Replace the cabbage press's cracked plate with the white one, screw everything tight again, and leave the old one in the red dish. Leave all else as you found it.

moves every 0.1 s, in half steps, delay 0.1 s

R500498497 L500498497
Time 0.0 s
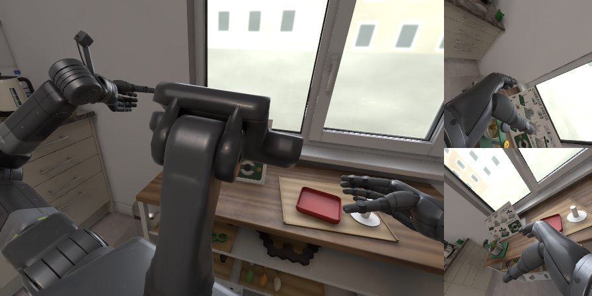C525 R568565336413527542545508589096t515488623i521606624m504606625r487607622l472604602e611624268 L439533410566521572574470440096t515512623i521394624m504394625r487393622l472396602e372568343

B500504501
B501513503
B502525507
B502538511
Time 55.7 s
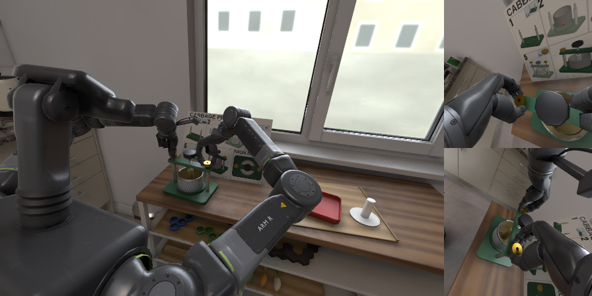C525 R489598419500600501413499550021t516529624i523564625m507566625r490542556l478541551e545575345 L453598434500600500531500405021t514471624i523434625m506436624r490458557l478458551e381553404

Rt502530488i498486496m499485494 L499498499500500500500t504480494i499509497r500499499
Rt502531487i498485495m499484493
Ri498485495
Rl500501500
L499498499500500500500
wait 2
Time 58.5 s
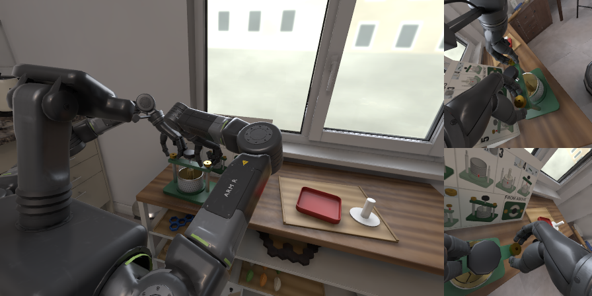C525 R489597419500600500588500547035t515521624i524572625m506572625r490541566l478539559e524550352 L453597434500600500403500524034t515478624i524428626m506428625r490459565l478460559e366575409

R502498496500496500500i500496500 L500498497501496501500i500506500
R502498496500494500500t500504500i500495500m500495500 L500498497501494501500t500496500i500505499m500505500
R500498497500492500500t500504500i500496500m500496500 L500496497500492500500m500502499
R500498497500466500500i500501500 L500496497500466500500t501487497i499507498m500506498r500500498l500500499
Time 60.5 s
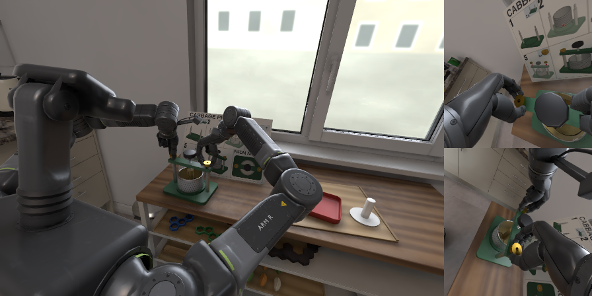C525 R489597419500600501413499550022t516528624i524564625m507565626r490542557l478542551e545574344 L453597434500600500531501405022t515472624i524436625m506434625r490458556l478458551e382554405

R499498499499510499500t499502500i500499500m500499500r500500501 L500498497499512499500t500497499i499502499m500502499
R499496499500526500500t500500501i499500500m500501500r501500500 L499498499500526500500t500501500i500499500m500499500r500501500l500501500
R500498497500558500500t500499500i500501500 L499498499500556500500t500502500i500499500m500499500r500501500
R500498497500586500500t501499500i500502500m500502500 L499498499500586500500t499502500i500498500m500498500e423524502
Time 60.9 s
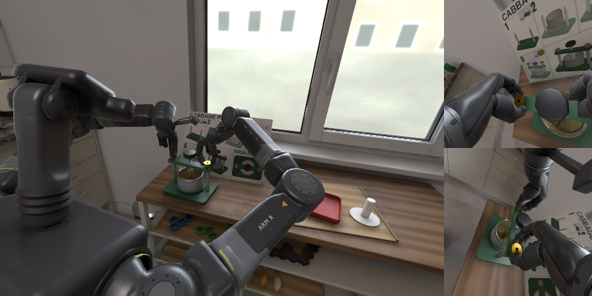C525 R489597419500600500421500561024t516526625i524565625m507566626r491542557l478542551e546574344 L453597434500600500519500402024t516473624i524435625m506433625r490458556l478459551e380554405

R499498499500600500500t501498500i500503500m500502500 L497498497500602500500t499502500i500498500m500497500
R499496499500604500500t500495500i499506500m500505500r500499502l500499501e495448491 L497498497500606500500t499505500i500494500m500496500r500500501l501500501
R499498499500604500500t499496500r500497503l500498504 L499498499499606499500t500504500r500501502l501501504e429542497
R499498499500604500500i500503500m500502500r499499506l500499504 L497498500499604499500m500498500r500501506l500501503
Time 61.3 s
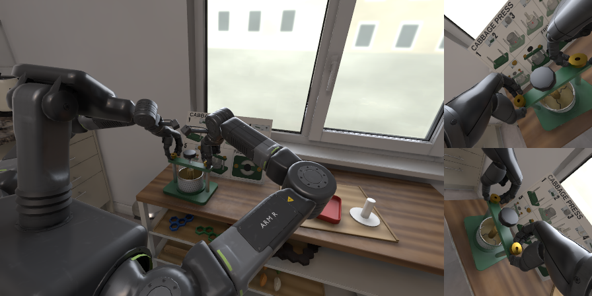C525 R489597419500600500478501598033t516523625i523571625m507571626r491541558l478541552e548566339 L453597433499600500451499413032t515477624i524430625m506429625r490459557l478459552e365560405

R499498499500606500500r499499504l501498504 L499496501500604497500r500501504l500501506
R499496499500606500500l501498503e437456544 L500498500500606497500r500500503
R499496499500606500500m500500499r500500502l501499504 L500498500499606499500r500500502l501501504
R497498497500608500500r500500502l500500502 L501498499499608499500r500500502l501500502e539534516
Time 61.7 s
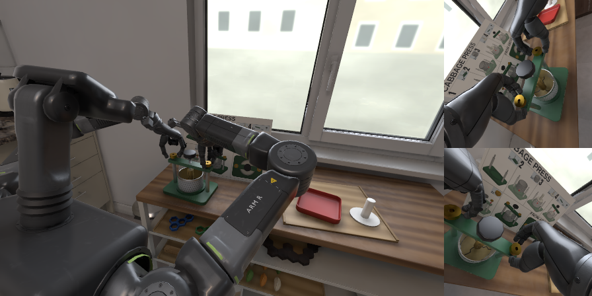C525 R489597420500600500549500587035t515522625i524572625m507572626r490540562l479539557e539557344 L453597434499600500405499468035t515478624i524428625m506428625r490460562l478461558e358568406

R497498497499600499500r500500502e413464544 L503498497500600497500r500500502
R499496496499562499500r500500502l500500501 L502496496501562499500r500500502
L499498496501524499500r500500502
R502498496500504500500
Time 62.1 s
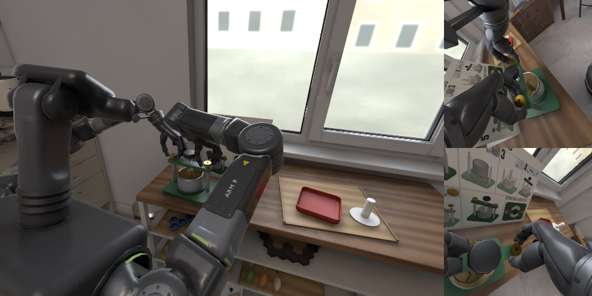C525 R489597420500600500588500548035t515522625i524572625m507572625r490540565l479539559e525550352 L453597434500600500403500523035t515479624i524428625m506428625r490460565l479461559e365573408

L501498499500500500500
hold
Rt500501500i500499500 Li500501500
R500498497500498500500t500506500i500495500m500496500 L500498497501498501500t500496500i500505500m500505500
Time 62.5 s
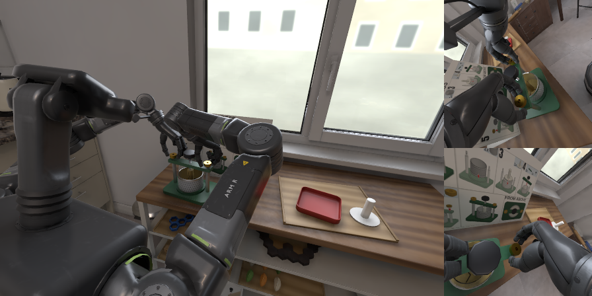C525 R489597420500600500588500547035t515522625i524572625m507572625r490540566l479539560e524550352 L453597434500600500403501524035t515479624i524428625m506428625r490460566l479461560e366574408

R500498497500496500500i500495500 L500498497501496501500
R500498497500494500500t499505500i500495500m500496500 L500498497500494500500t500496500i500506500m500505500
R500498497500494500500t499503500i500496500m500496500 L500498497500494500500t500496500m500504500
R500498497500470500500t500510497i500495499m499496499 L500498497500470500500
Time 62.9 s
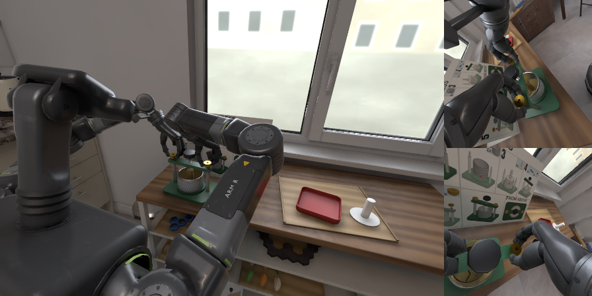C525 R489597419500600500587500550025t515527625i524567626m507568625r490540566l479539560e525550352 L453597434500600500402500521026t515474624i524434626m506433625r490460566l479461560e365573408

R500498497499432501500t503526491i498488496m499489496r500501498l500501498e551506467 L500498497500432500500t500501500m500501500
R502498496499404501500t504535484i497482493m499485493r500500497l501500497 L500496497500404500500t502484495i498510497m500508496r500500499l500500499
R503496497501394501500t504531487i498484494m500487494r500500497l501501497 L502496496500394500500t504469488i497517494m500515493r500500497l500500497
R503496497501394501500t503529489i498483495m500487495r500500497l501501497e571540453 L501496499500394500500t504467486i497518493m499518491e495452488
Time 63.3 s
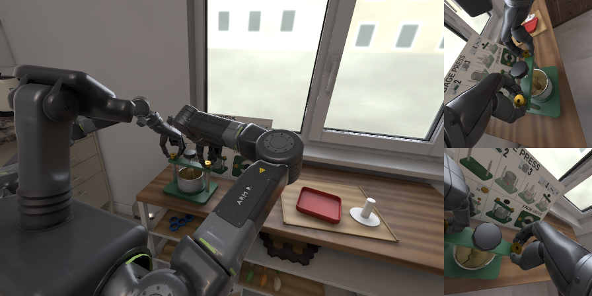C525 R489597419500600499553501585020t516530624i523566625m505565624r490540563l479539557e534552347 L453598434500600500404499472021t515472623i524436625m506435625r490460565l479461559e359571406

R501496499501396501500t502528489i498484495m500488495r500500497 L501494499501396499500t504469487i497517494m499517492r500500497l501500497
R501496499501396501500t501525490i498485495m500489496r500500497l500500498 L501494499501396499500t503470488i497516494m499517493r500500497l501499498
R500498500501394501500t501521493i498488497m500491497r500500497l500500498 L500494500500394500500t503473490i498514495m500515494l501499498
R500496500501396501500t500516495i498491497m500494498l500500498e516548499 L499494499500396500500t502479493i498512497m500512496r500500497l500500498e572454504
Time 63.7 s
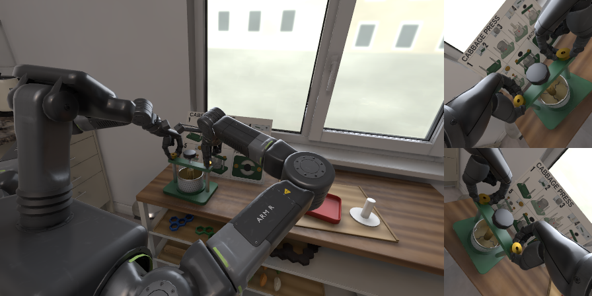C525 R489597419500600499481501598020t516530624i525566625m506565624r490540560l479540554e546560339 L453598434500600500448500415020t515471623i524437625m506435625r490460561l479460555e360562405

R499496499500398500500t500514496i498492498m500495498r500501498l500501498e498556521 L499496499500396500500t501484495i499509497m500509496l500500498
R499498499500396500500t499512497i498493498m501496499r500501498l500501498 L499496499501394501500t501488497i499506498m499507497r500499497l500500498
R499498499501414501500t499511497 L499496499501416501500t500496499i499503499m499504498l500499498
R499498499501450501500t499513496i499492498r500501499l500501499 L499496496500452500500t500497499i499501499m500503499
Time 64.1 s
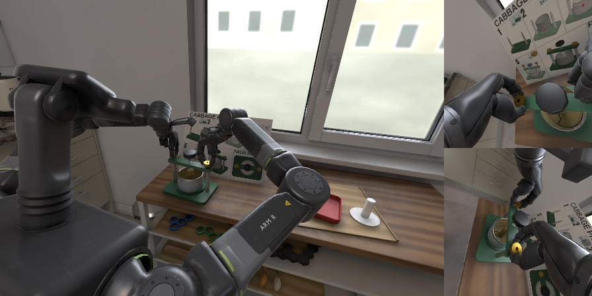C525 R489597419500600500422500562022t516529624i524566625m506566625r490541557l478541552e547571342 L453597434500600500517500401021t515472624i524437625m506435625r490460558l479460553e376554405

R497498497500480500500t499514496m500495498 L497496497500482500500t501495499i499502500m500504499r499498500
Rt499515496i499491498r499502499 Lt501490498i499505499m500506498r499498500
Rm500494498 Lt502484496i499508498m500510496
Rt501515496 L497496497500500500500t502483495i499509497r500499499
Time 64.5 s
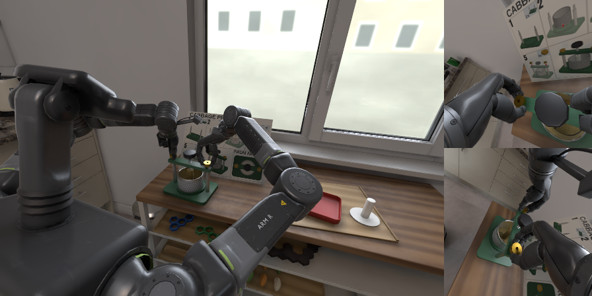C525 R489597419500600500413500550021t515529624i524565625m506566625r490542556l478542551e545574344 L453597434500600500530500405022t515472624i524436625m506435625r490458557l479459552e382553405

Rm500495498 Lm499510496l500499499
Rt501514496i498493498 Lt501486496i498508498
Rt501513497 Lr500500499
R497496497t501512497m500496499 Lt501485496
Lt501483495i498509497m500510496
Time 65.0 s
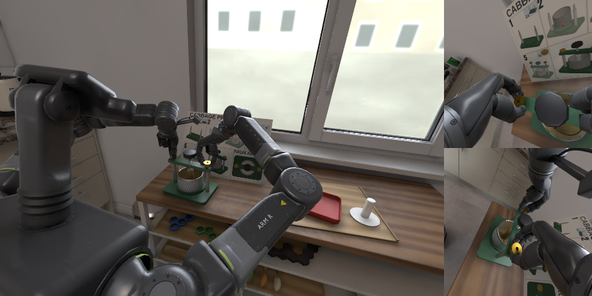C525 R489597419500600500413500550022t515529624i524566626m506566625r490543556l478542551e545574345 L453597434500600500531500405021t516472624i524436625m506435625r490457556l478458551e382553405

Lt501484495
Lt501485496i499508498
Lt501486497m500509497
Li499507498
R497496497500502500500t501509498i499495499m500497499 L497498497500502500500t500490498i499505499m500506498
R497496497500512500500t500503500i500498500m500499500 L499498499500510500500t500497499i500502499m500502499e492496497
R497496497500526500500t500499500i500501500m500501500 L500498497500526500500t500500499i500499500m500500499
R497498497501556499500t500499500i500501500m500501500 L499498496500556500500t500501500i500499500m500499500
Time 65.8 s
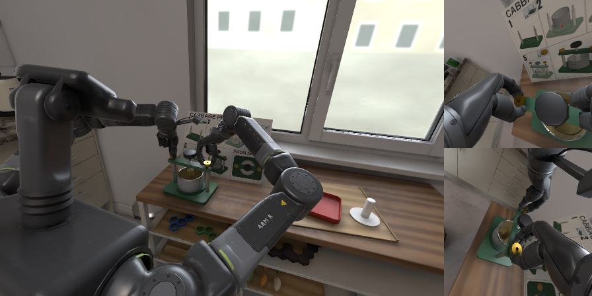C525 R489597419500600500415500553023t514528625i524566626m506566625r490543556l478542551e545573344 L453597434500600500528500404022t516472624i524436626m506435626r490457556l478458551e381553405

R499498499500586500500t501499500i500502500m500502500 L497498497500586500500t499502500i500498500m500498500
R499498499500602500500t501498500i500503500m500502500 L497498500500602500500t499503500i500498500m500498500
R499496499500604500500t501495500i500505500m500505500r500499501l500499501 L499498499499604499500t499505500i499494500m500495500r500501501l500501501e421540499
R499498499500604500500r500499502l500500503 L499498499499604499500t500503500i499494500r500502504
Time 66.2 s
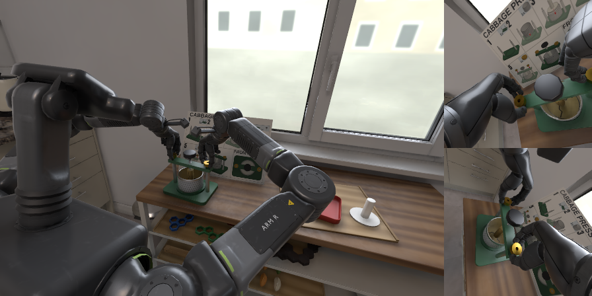C525 R489597419500600500453500588027t514526625i524568626m506569625r490543556l478542551e548568339 L453597434499600500476500403027t516475624i525433626m506432626r490457556l478458551e368557405

R499498499500604500500r500498506l500499504e464450523 L499496499500604497500t500502500i499496499l501502505
R497496500500604500500m501500500r500499504l501497504 L500496500500604497500r500501507l500501503
R499496499501604499500m500499500r501498504l501498505 L500496500500604497500i500501500l501501505
R499498499500606500500r500498503e429464549 L500498500500606500500r500500504l500501504
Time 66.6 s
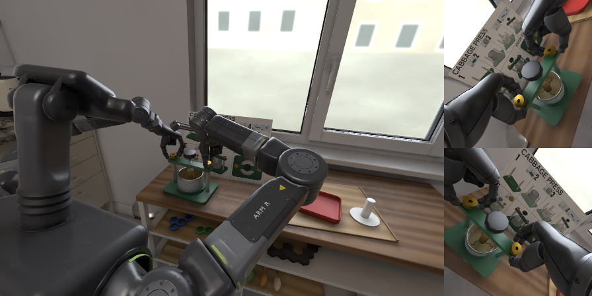C525 R489597419500600500523500597036t515522625i524572626m506573625r490541561l478540555e542559342 L453597434499600500417499444035t515478624i523428625m506428626r490459561l478460555e358565405

R499498499500612500500r500499503 L500498500500610500500r500500502l501501504e546552520
R500498497499602499500l500500502e412458543 L501498499500600500500l500500502
R499496496499562499500 L502498496500562497500r500500501
R500496494499524499500r500501501
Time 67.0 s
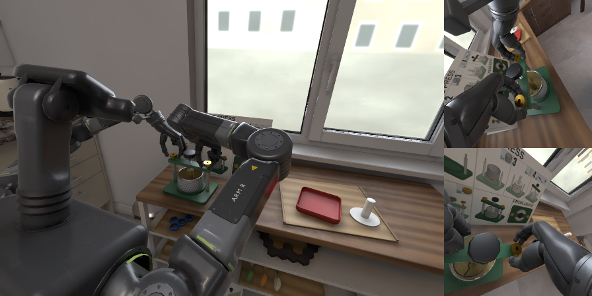C525 R489597420500600501583500556035t515521625i524572626m506572625r490539564l478539559e527551351 L453597434499600500401499514035t515478624i523429626m506428626r490460565l479461559e365574408

Rr500501501 L500498494500504500500
Rr500501501 L501496499
hold
hold
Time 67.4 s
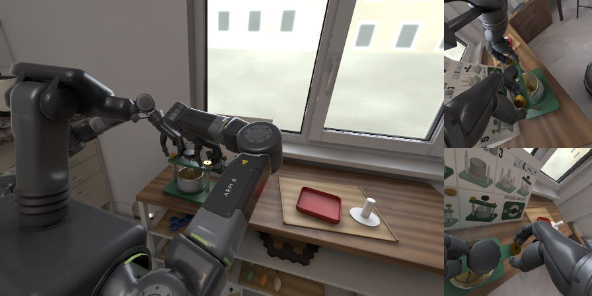C525 R489597419500600500588500547035t515521625i524572626m506572625r490540565l478539560e524549352 L453597434500600500403500524035t515478624i523429626m506428626r490459566l478461559e366575408

hold
hold
R503498497 L500496497
hold
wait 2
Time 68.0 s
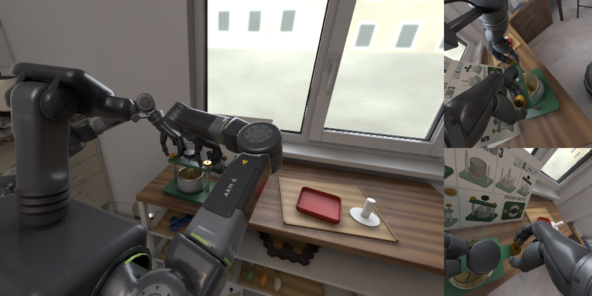C525 R489597419501600500588500547035t515521625i524572626m506572625r490540566l478539560e524550352 L453597434500600500403500524035t515478624i523429626m506428626r490459566l478461559e366575408

R500498497501498501500t500505500i500494500m500496500 L500498497501498501500t500497500i500505500m500505500
R500498497501496501500t500507500i500493500m500495500 L500498497501496501500t500496500i500506500m500506500
R501498499500494500500i500494500m500495500 L502496496500494500500t500496500i500506499m500506499
R501496499500486500500t500505499i499497499m500499499 L502496496500488500500t500496500
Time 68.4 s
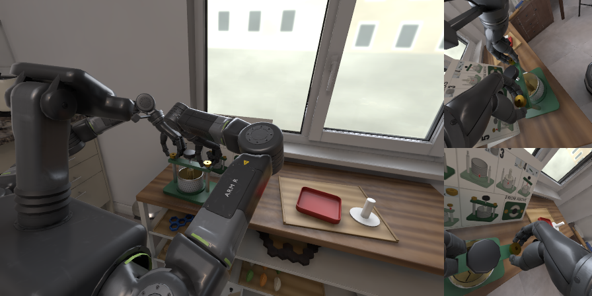C525 R489597419500600500587500549026t515526625i524567626m506568625r490540566l478539560e525550352 L453597434500600500402500522027t515475624i524433626m506433626r490459566l478461559e366575408

R500496497500452500500t501513496i499493498m500495498r500500498l501500498 L500498497500452500500t500496500i500502500
R502498496500416500500t501516495i499492497m500494497r500500497e565514459 L500498497500416500500t501492498i500504499m500505498e475496496
R502496496500396500500t501518494i499491497m500493497r500500497l501500497 L499496496500396500500t503475491i498513496m500513495r500500497l501500498e457468485
R503496497501392501500t501522492i498488496m500490496r500500497 L502496496501394499500t505463483i497520492m499519491
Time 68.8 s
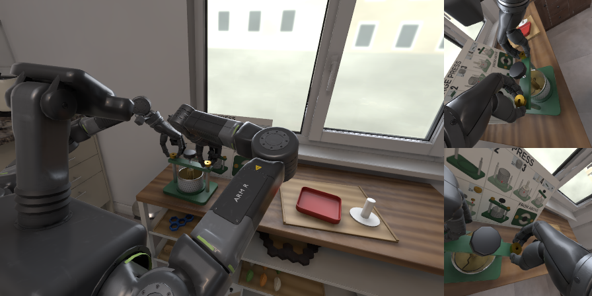C525 R489597419500600500561500579021t516529624i524565625m506566624r490540563l479539558e532551348 L453597434499600499402499482022t514473624i524435625m506435625r490459566l478461559e361574407

R503496497501392501500t502526490i498486496m500488496r500500497l501500497e568542453 L502496496501392499500t506466485i497518493m499517492r500500497l501500497
R503496497501390501500t502528489i498485495m500488495r500500497 L502496496500390500500t505469487i497519494m499517493r500500497
R500496497501392501500t502529489i498484495m499486495r500500497l500500498 L502494496501392501500t505471488i498517494m500515494l501500498
R501496499501394501500t501526490i497486495m499487495r500501497l500500498 L503496497501394501500t505476492i498514496m500513496r500500497l500500498
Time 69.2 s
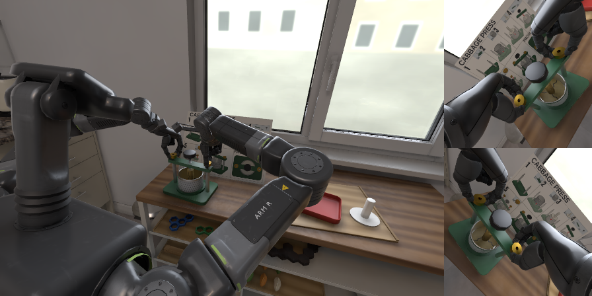C525 R489597419501600499490501599020t516530624i525565625m506566624r490540560l479539555e545558339 L453597434500600499441499419020t514470623i524435625m506436625r490460562l479461556e359564405

R501496499501396501500t501521492i497488496m500489496l500500498 L503496497501396501500t504482495i498511497m500510497l500500498e582460503
R501496499501396501500t500518494i498490497m500492497l500501498e490566534 L502496496500396500500t504487497i498508498m499507498r500499497l500500498
R500496497501402501500t500516495i499491498m500493498r499501499 L502496496501402501500t504491498i499506499m499505498l500499498e588464495
R499496499500434500500t500515495i499492498l500501499 L502496496500434503500t503494499i499505499m500504499r500499498l500499498e566468489
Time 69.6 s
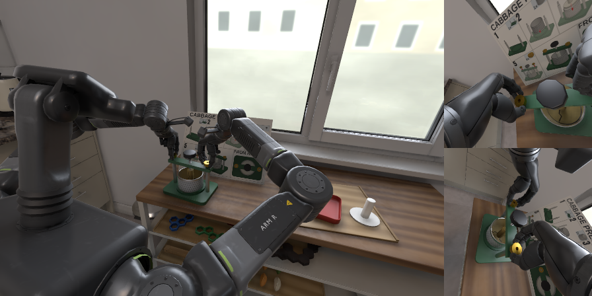C525 R489597419500600500426500568021t516529624i524564625m506566624r490541557l479540552e548570340 L453597434501600500509500400021t514472624i524435625m506436625r490459559l479461553e373557406

R497496497500468500500t500515496m500494498r500501499l500501499 L502496496500468503500t503495499i499504499m500502499
Rt499514496i499493498r500501499 Lt503496499i499503499r499499500l500499500
Rt499513496r500501499l500501499 Lt503496499m500502499
Rt500512496i499494498m500495498r500501499 Lt503495499i499504499m500503499r500500501l500500501
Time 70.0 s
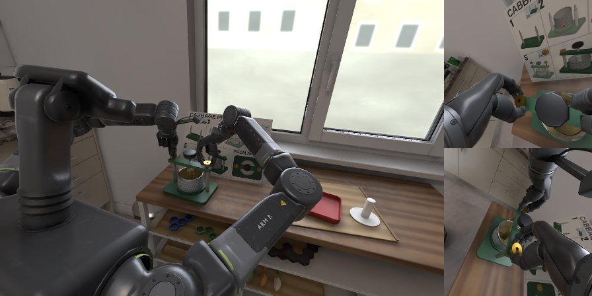C525 R489597419500600500413500550021t515529624i524564625m506566625r490542556l478541551e545574344 L453597434500600500531500405023t515473624i524435626m506435625r490458558l478459552e382552404

Rt501512497 Lt503490498i499507498m500505498
Rt501513496 Lt504485496i499509497m500507497r500499500
Rt501518495i499492498m500492498 Lt504485496i499510497m500508497r500499498l500499499
Rt502520493i498491497m500491497
Rt502522493i498490497 Lt504485496l500499498
Rt502520494
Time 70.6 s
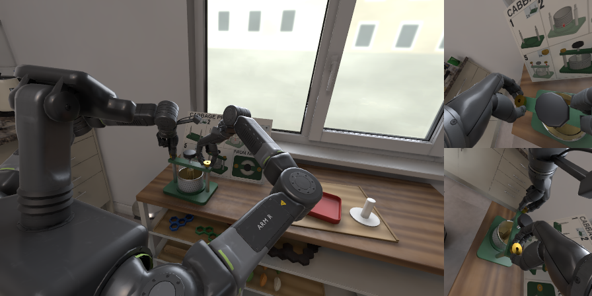C525 R489597419500600500414500550021t515529624i524564625m506566625r490543556l478542551e545574344 L453597434500600500531500405021t515472624i524435625m506436625r490458557l478458552e382552404

Ri499491498
R499496499t501518495m500492497
Rt501517495i499492498
Rt501514496i499494498m500494498 Lt503487497i499508498m500506498
R500496497500506500500t500507498i499497499m500497499 L500496497500508500500t502494499i499504499m500503499
R500496497500518500500t500501500i500501500m500501500 L500496497500518500500t500501500i499500500m500500499
R500496497500544500500t500499500i500501500 L502496496500544500500i500499500m500499500e465504500
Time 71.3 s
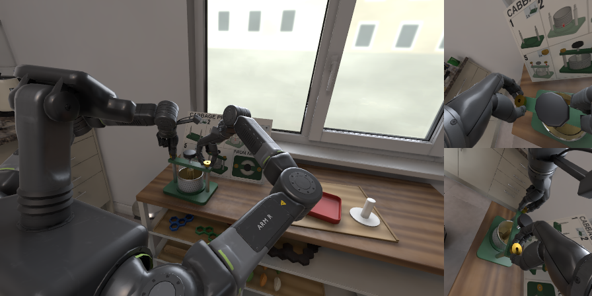C525 R489597419500600500414500551021t515528624i524564625m506566625r490543556l478542551e545574344 L453597434500600500530500404022t515472624i524435626m506436625r490458556l478458551e381552404

R499496499501576499500t501499500i500502500m500501500 L502498496500576500500t500501500i500499500m500498500
R500498497501596499500t501498500i500502500m500502500 L499498496500598500500t500502500i500498500m500498500
R500498497500604500500t500497500i500503500m500503500 L497498497500604500500t500503500i500497500m500497500e419538501
R499498499499604501500t500495500i499506500m500505500r500499502l500499501 L499498499500604500500t500504500i500495500m500495500r500501504l500501501
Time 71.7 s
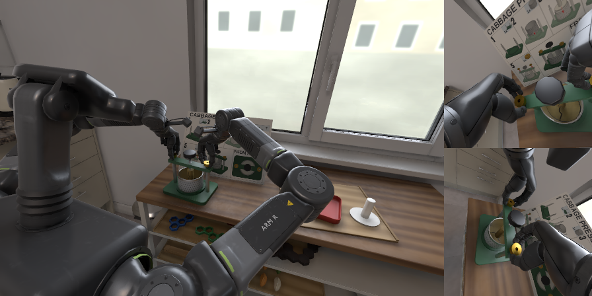C525 R489597419501600500446500584026t515526624i524567626m506568625r490543556l478542551e548569339 L453597434500600500483500401027t515474624i524432626m506432625r490458556l478458551e370555405

R499496499500604500500m500503500r500498506l501498505 L500498500499604499500l501502505
R497498500500606500500i500503500m500501500r500499504l501499504e453450532 L497500500499606499500i500498500r500503504l501501504
R497498500500606500500r500499507l501498504 L497498500499604499500m501500500r500501505l501501506e484544506
R499498499500604500500i500499500l501498503 L500498500500604500500
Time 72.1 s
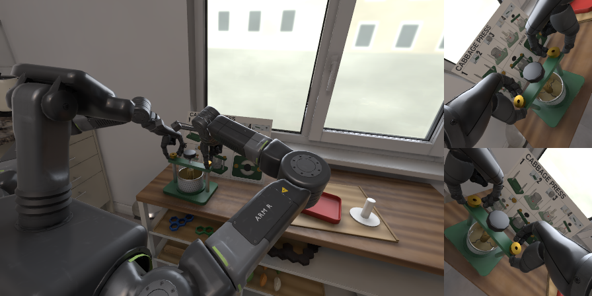C525 R489597419500600500516500599036t515522624i524573626m506572625r490541560l479540555e544559341 L453597433499600500421499438035t515478624i524428626m506428625r490459560l478460555e358564405

R500496497500606500500r500499504 L501494499500606500500r500499503l500501503e536552519
R499500496499610499500r500500502l500500502e407466553 L500500497500608500500r500500502
R500498497499580499500e428468534 L500500497499578499500l500500501
L500496497500538497500
